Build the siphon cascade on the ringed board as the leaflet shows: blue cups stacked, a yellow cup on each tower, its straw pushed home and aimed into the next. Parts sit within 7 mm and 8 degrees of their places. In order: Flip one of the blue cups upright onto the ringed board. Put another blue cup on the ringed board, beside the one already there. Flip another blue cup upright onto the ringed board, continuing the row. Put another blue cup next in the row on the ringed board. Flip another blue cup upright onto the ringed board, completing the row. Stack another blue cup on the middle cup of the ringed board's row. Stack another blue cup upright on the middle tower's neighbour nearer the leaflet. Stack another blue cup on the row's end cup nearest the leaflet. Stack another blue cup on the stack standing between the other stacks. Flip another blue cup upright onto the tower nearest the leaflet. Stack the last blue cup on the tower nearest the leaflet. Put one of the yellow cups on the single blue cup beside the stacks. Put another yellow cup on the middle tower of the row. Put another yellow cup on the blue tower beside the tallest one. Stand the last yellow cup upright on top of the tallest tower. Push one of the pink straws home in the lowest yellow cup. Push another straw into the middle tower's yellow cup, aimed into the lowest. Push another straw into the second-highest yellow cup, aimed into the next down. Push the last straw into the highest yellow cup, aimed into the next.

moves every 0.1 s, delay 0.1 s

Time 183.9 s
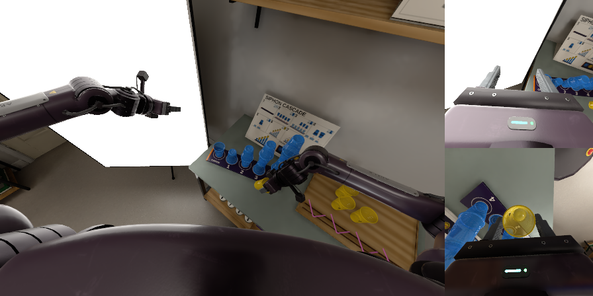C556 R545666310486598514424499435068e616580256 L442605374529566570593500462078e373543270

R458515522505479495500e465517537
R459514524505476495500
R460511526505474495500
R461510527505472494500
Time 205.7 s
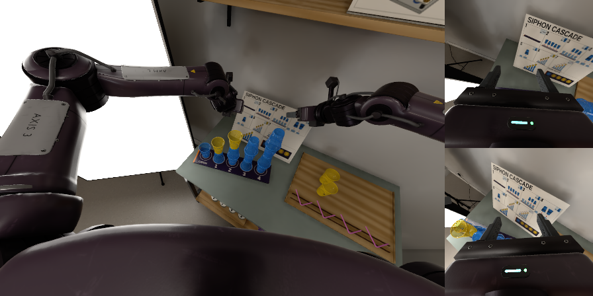C556 R574605362489570570599502514078e624538252 L508613380519573565596499473078e426539312

B497491427
B497490424
B497490424
B497491424
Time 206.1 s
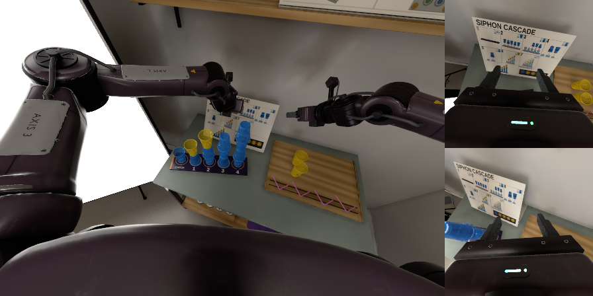C556 R574605362489570570599502514078e623538252 L508613380519573565596499473078e426539312

B497491427
B497491433
B497492440
B498494447
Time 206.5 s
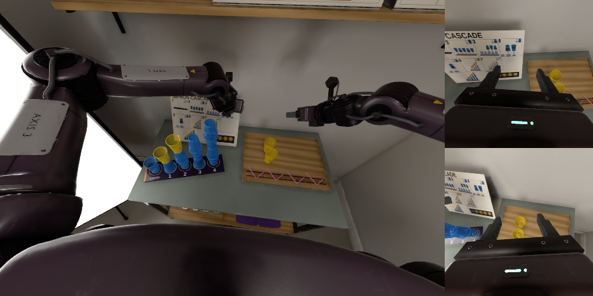C556 R573605362489570570599502514078e623538252 L507613380518573565596499474078e425539312

B499495456
B499496467
B499497479
B500499490
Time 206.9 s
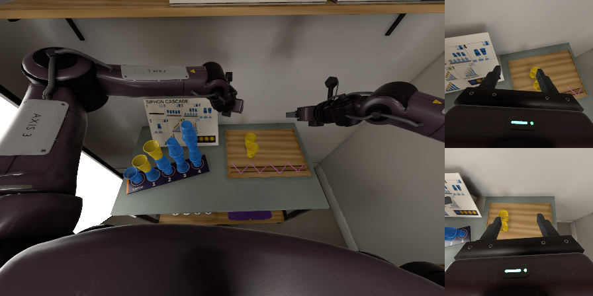C556 R573605362489570570599502514078e622538253 L507613380518573566596499474078e425539312

hold
hold
hold
hold
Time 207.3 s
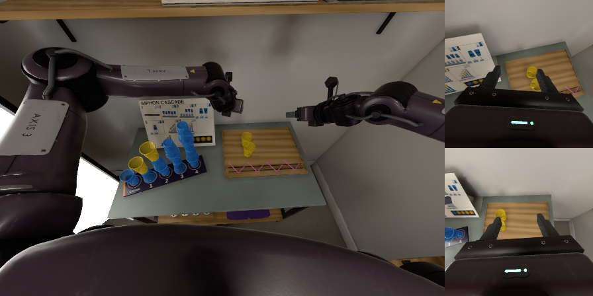C556 R573605362489570570599502514078e623538253 L507613380518573565596499474078e426539312

hold
R499500498 L499500498
R498504499e498504504 L498504499e501506500
R498510499e498511504 L498511499e502513501
